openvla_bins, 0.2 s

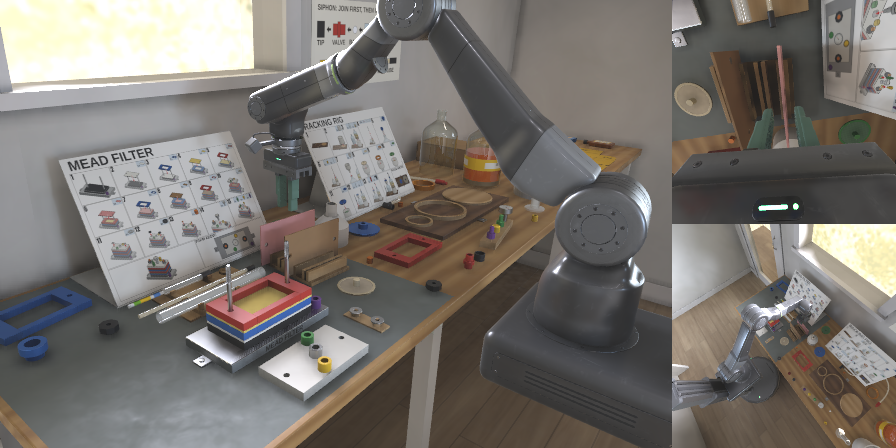R -110 -47 1181, -3 93 36, -72 -26 64, 26. Base. Camera 522, 3 -93 -36

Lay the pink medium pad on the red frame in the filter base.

129 141 135 128 128 128 61 128 128 128
